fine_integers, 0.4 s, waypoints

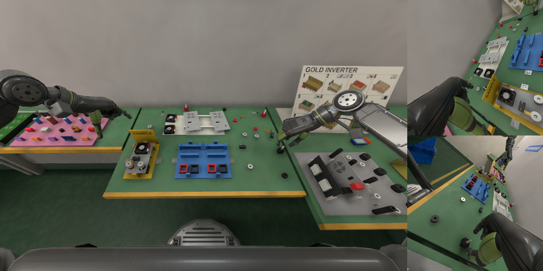R 426 -332 54, 0 0 -100, 6 100 0, 21, tips 15 21 124, 15 72 125, 6 43 75, -10 40 66, -22 39 60. L 442 318 147, 0 -1 -100, -82 57 0, 72, tips 15 12 123, 15 -105 124, 6 -44 75, -10 -40 66, -21 -39 60. Base. Head 0 50. Camera 98 0 500, 64 0 -77, 0 -100 0
42585,-33233,5409,-941,-31375,51,2115,1495,2145,12410,1496,7198,12524,630,4322,7457,-1010,4003,6636,-2175,3934,6002,44227,31793,14690,14567,-27794,114,7184,1510,1230,12298,1513,-10544,12367,615,-4365,7465,-990,-4034,6648,-2150,-3934,5979,0,0,0,-16,8724

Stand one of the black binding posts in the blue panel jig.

42625,-33273,1953,-805,-31409,106,2073,1532,2182,12417,1551,7191,12562,623,4314,7424,-1020,4010,6582,-2155,3936,6011,44236,31783,14685,14572,-27801,119,7159,1503,1196,12310,1500,-10569,12416,608,-4388,7383,-995,-4038,6626,-2134,-3937,5980,-2,0,-3,-20,8724
